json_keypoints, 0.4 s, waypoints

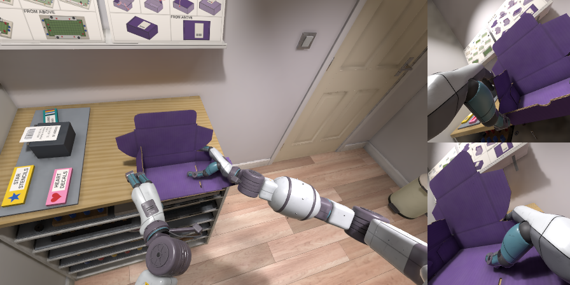R 777 -29 904, 45 77 -46, 89 -34 30, 73, tips 31 14 153, 30 105 154, 6 110 155. L 697 194 971, 66 6 -75, -74 -5 -67, 86, tips 21 -5 153, 30 -111 154, 6 -111 154. Base. Camera 330 243 1630, 52 -42 -74, -50 -86 14
{"right": {"points": [723.6, -121.2, 958.9, 735.7, -13.3, 889.9, 818.4, -44.7, 917.8], "thumb": [30.9, 14.3, 153.3], "index": [30.3, 105.1, 154.2], "middle": [5.8, 109.7, 154.6]}, "left": {"points": [617.2, 186.4, 1060.9, 657.5, 191.3, 936.2, 736.2, 197.0, 1006.8], "thumb": [21.1, -4.6, 153.3], "index": [29.7, -110.8, 154.5], "middle": [5.8, -111.0, 154.2]}, "base": [0.0, 0.0, 0.000]}

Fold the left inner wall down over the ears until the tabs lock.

{"right": {"points": [724.3, -120.5, 947.6, 734.8, -11.6, 878.7, 821.0, -44.4, 907.7], "thumb": [21.1, 10.0, 153.1], "index": [30.2, 104.8, 154.3], "middle": [5.8, 109.5, 154.7]}, "left": {"points": [644.2, 179.2, 1059.2, 684.3, 185.9, 934.6, 763.0, 187.2, 1004.5], "thumb": [21.2, -4.9, 153.3], "index": [30.1, -110.6, 154.5], "middle": [5.8, -111.1, 154.3]}, "base": [0.0, 0.1, 0.000]}
